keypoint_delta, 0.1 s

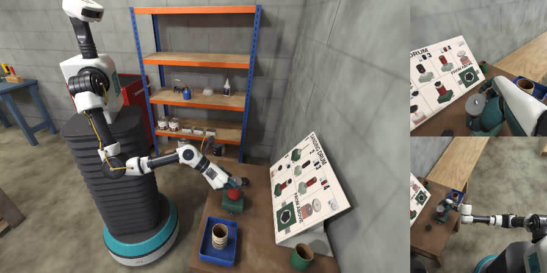R 117 578 560, 69 66 30, 40 0 -92, 44, tips 15 7 125, 15 87 125, 6 44 65, -10 41 57, -22 41 52. Base. Camera 717, 0 54 84, 100 1 0

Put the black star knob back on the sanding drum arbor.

R500500500498500505503500494t500496500i500503500m500500506r500499504l501499506 B500500500
